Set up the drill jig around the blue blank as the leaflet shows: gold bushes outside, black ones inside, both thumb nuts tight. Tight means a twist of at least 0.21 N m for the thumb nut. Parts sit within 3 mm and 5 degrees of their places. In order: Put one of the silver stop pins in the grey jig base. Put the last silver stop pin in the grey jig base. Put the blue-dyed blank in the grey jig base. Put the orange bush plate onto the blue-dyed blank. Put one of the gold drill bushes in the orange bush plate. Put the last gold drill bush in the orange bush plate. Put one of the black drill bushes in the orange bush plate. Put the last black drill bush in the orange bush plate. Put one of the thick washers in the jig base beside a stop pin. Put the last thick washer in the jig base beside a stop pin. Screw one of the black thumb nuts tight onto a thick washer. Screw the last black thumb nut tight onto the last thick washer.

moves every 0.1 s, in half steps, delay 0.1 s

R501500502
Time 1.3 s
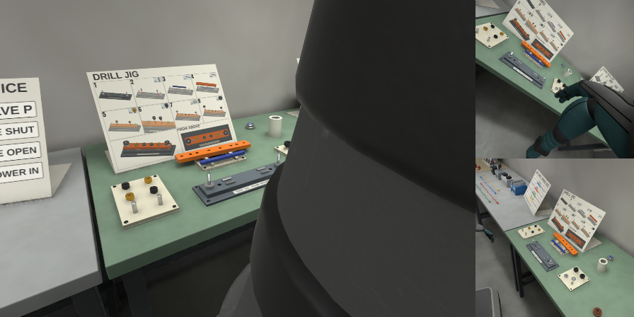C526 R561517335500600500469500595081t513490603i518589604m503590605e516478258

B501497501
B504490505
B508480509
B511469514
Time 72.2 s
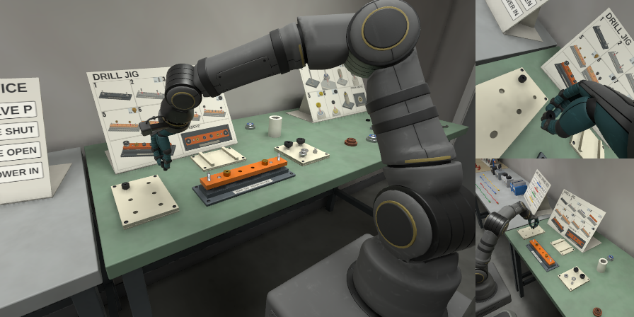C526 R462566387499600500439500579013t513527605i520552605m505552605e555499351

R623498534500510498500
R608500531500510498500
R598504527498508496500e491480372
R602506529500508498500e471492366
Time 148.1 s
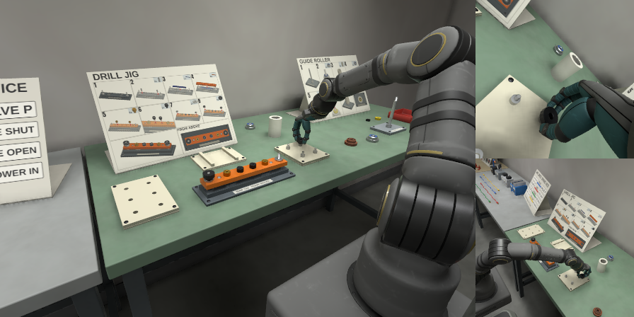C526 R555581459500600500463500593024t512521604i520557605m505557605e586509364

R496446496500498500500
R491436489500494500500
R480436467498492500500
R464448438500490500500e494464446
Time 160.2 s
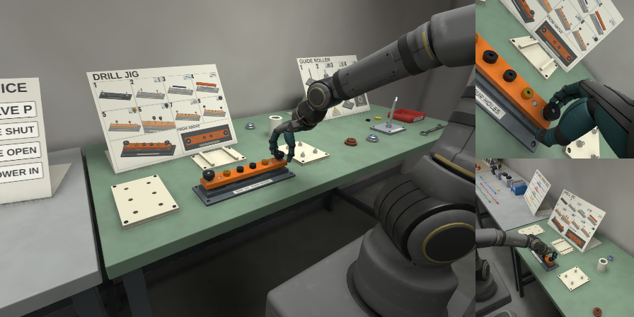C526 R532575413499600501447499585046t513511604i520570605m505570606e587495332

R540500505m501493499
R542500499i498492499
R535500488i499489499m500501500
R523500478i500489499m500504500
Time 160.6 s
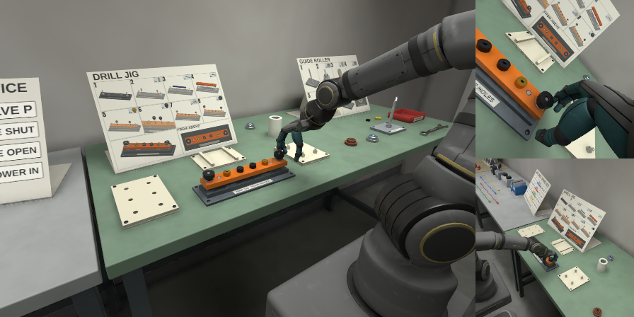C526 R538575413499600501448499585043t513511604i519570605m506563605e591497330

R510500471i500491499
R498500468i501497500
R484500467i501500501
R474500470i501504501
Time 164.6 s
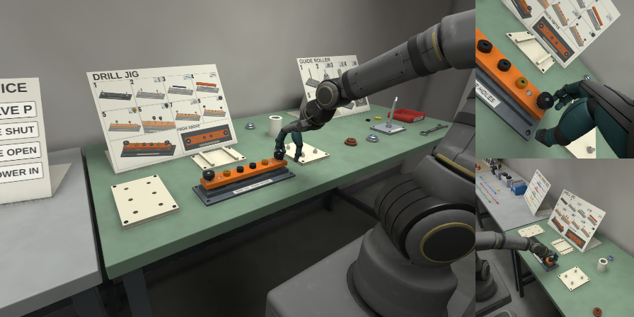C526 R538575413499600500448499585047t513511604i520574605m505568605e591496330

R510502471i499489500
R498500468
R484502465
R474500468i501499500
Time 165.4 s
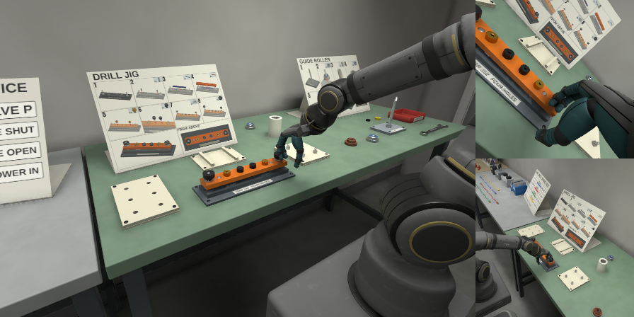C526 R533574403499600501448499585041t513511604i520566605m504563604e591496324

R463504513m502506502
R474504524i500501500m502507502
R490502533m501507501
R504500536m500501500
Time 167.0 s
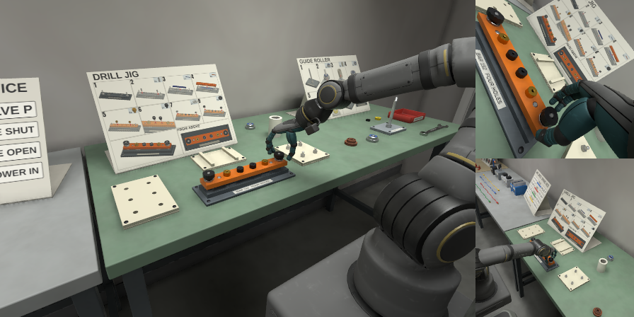C526 R530575415494600508418491556043t513511604i520568605m505566605e605507343

hold
R500500500
hold
Rt500503500i500497500m500498500
Rt500505500i500495500m500495500
Ri500495500
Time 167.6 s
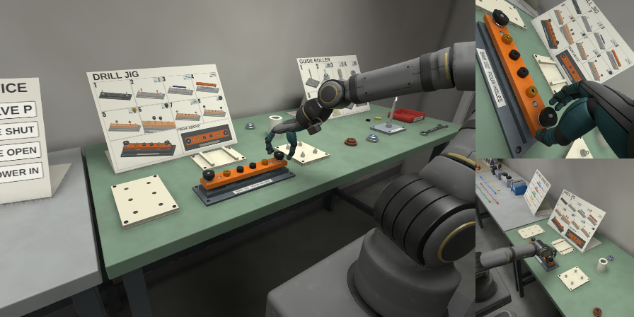C526 R530575415494600508417491555039t513513604i520565605m505565605e606508343

Rt500504500i500495500m500496500
Rt500504500i500495500m500496500
Rt500504500i500495500m500496500
Rt500504500i500495500m500496500
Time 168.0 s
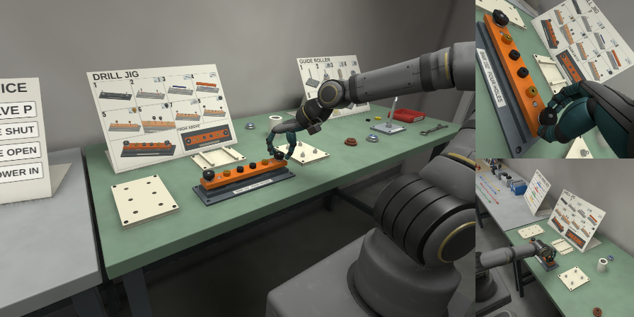C526 R530575415494600508417491555029t513519604i520559605m505560605e606508343

Rt500504500i500501500m500501500
Rt500504500i500501500m500501500
Rt500504500
Rt500504499i499496499m500497499
Rt501516495i498489497m500491497
Rt503527489i498484495m500486495
Rt503530487i498483495m500485495
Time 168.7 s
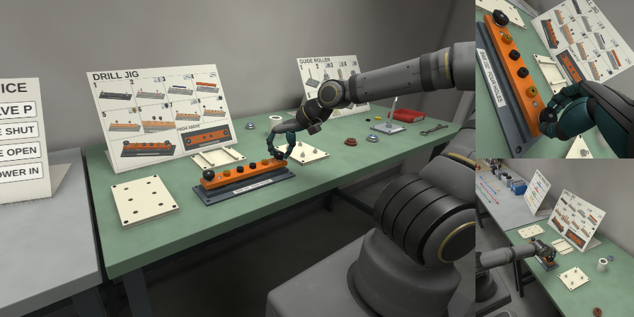C526 R530575415494600508417491555022t513524604i520558605m505559604e606508343

Rt504530487i498483495
Rm499485494
hold
R498500500500510500500
R498500500500522500500
R498500500500532500500
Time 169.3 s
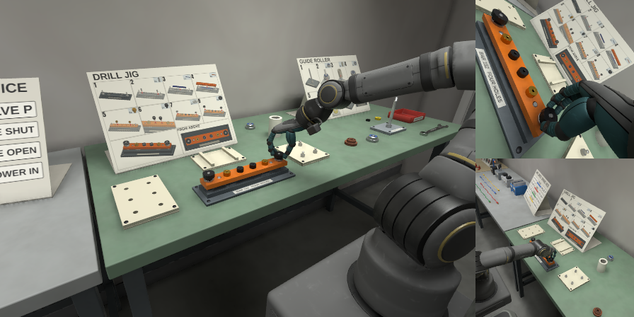C526 R530575415495600508421491561021t512524604i521557605m504558605e604506342

R500498502500536500500
R500498502500536500500
R500498502500536502500
R500498502500536502500
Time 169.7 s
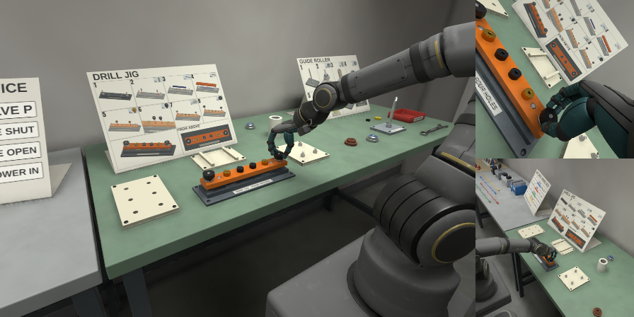C526 R530575414497600509433491574021t510524604i521557605m505559605e593498335

R500500502500534500500t508530486
R500500502500524500500
hold
hold
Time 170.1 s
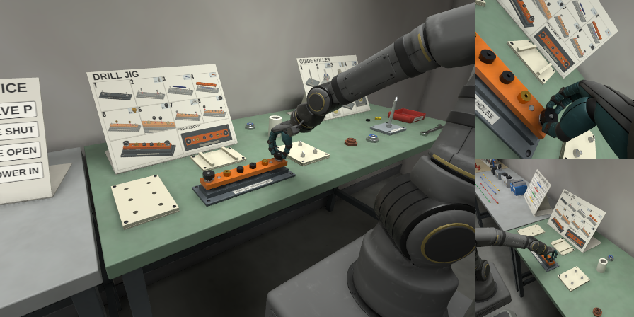C526 R530575414498600509445491583021t509524604i521557605m505559605e585494331

hold
Rt510530486
R502498504500504500500
R502498504500512500500
R502498502500520500500
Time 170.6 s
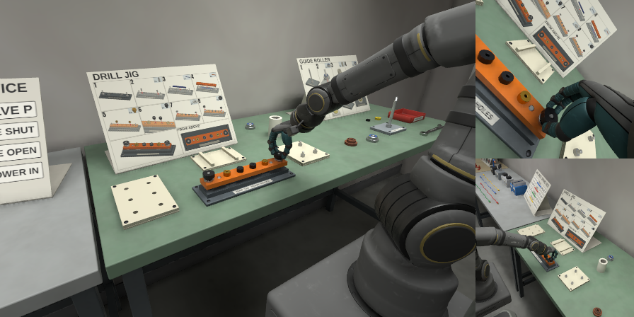C526 R530575414498600509446491584021t510524604i521557605m505559605e584494331

R500500502500528500500
R500500502500530500500t510530486i496483494
R500500502500532500500e465494488
R500500502500530500500
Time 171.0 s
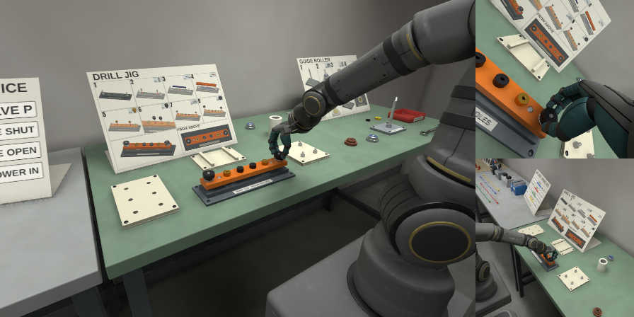C526 R530575414499600510459491591021t510524604i521557605m505559605e576492327

R502500504500522500500
hold
hold
hold
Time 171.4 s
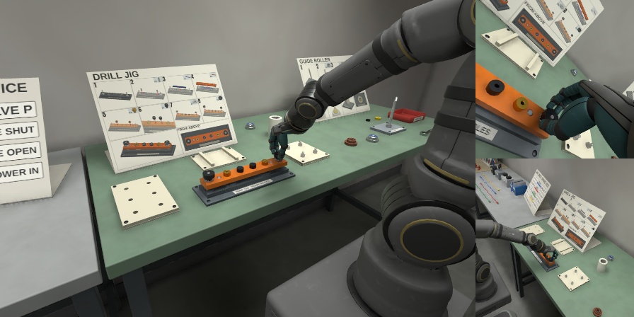C526 R529575414500600510469491595020t516525604i520556605m505559605e574492327

hold
R506500504500512500500
R506498504500522500500
Rt503529487i497485495m500484494e496500502
R506498504500514500500
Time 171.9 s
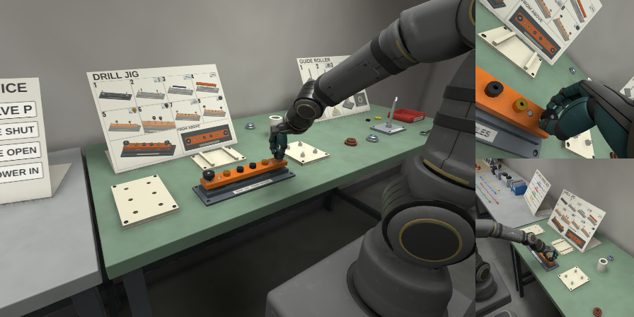C526 R529575414501600510475491596020t515525604i520556605m505559605e573492327

hold
hold
hold
R506500504500514500500
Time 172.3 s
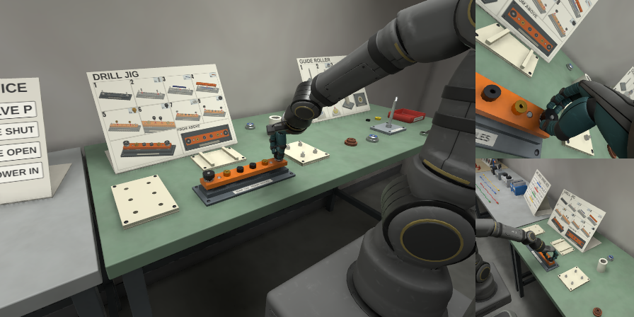C526 R529575414501600510478491597021t515525604i520556605m505559605e574492327

R506500504500526500500
R506500504500526500500
hold
hold
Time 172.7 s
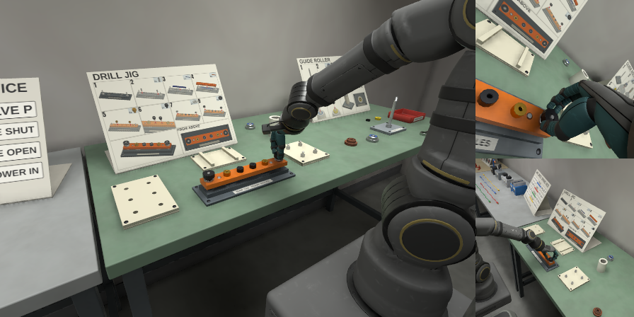C526 R529575414502600510489491599021t512524604i520556605m506560605e572492328

hold
hold
R508498501t503516495i499493498m499491497e510502503
R508496501t501500500i500499500m500499500
Rt500499500i500501500m500501500
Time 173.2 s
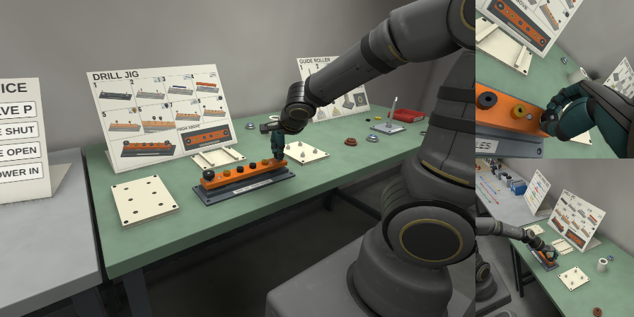C526 R529575414502600510490491599022t512524604i520556605m506560605e573492328

R506494502t500499500i499501500m500501500
R504486502t500499500i499501500m500502500
R502474502498500500500t500498500i499502500m500503500e526504500
R502456500498494500500t500490500i500508500m500508500e546506501
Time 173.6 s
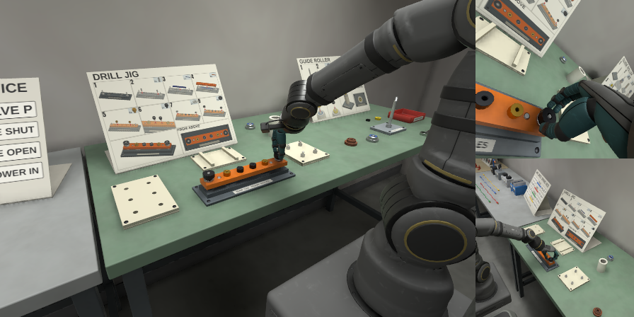C526 R530573415502600510491491599027t513521604i520559606m506562606e575492328

R500444496496486500500t500485500i500513500m500512500e564512504
R499438486494474500500t500484500i500515500m500514500e584518504
R498440474492466501500i500509500m499508500e595528506
R499448460492460501500m499502500
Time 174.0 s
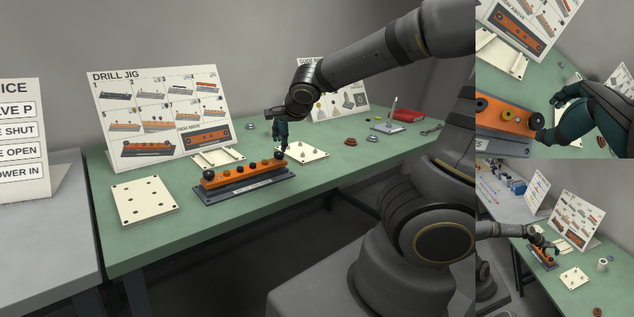C526 R530564413501600508481493598056t513506605i520573606m506576606e588495328

R499454450492458501500
R498462446492460501500
R497466450492462501500m500499499
R497474458492470499500
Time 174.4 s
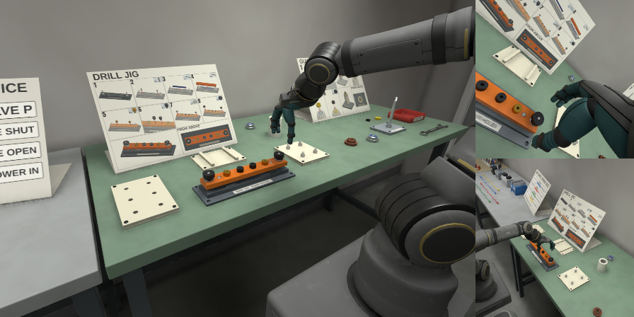C526 R529556405499600504459497591060t513503604i520575606m505576606e603502329

R498480470494478498500
R499488484496488500500
hold
hold
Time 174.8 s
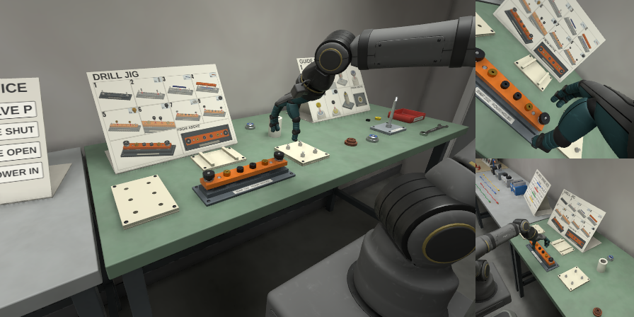C526 R529553399499600501447499585060t513503604i520575606m505575605e607505330

hold
hold
hold
hold
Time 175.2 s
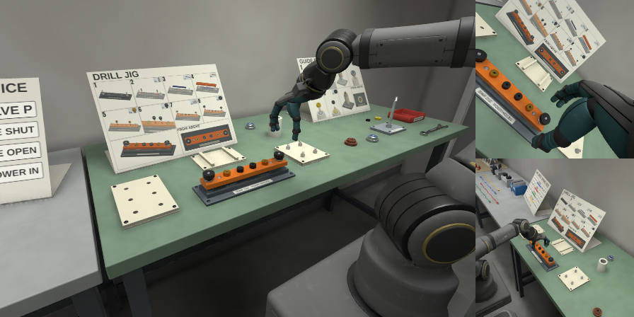C526 R529553399499600500447499585060t513503604i520575606m505575605e607505330

hold
hold
hold
hold
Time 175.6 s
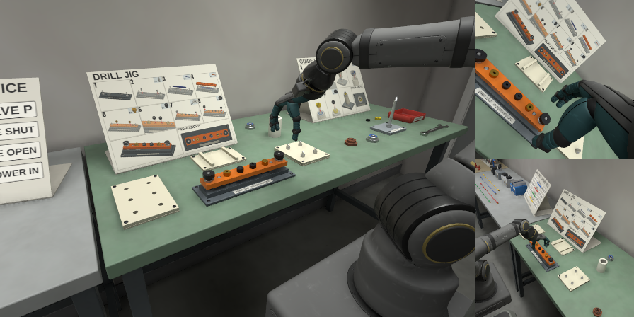C526 R529553399499600500447499585060t513503604i520575606m505575605e607505330

done
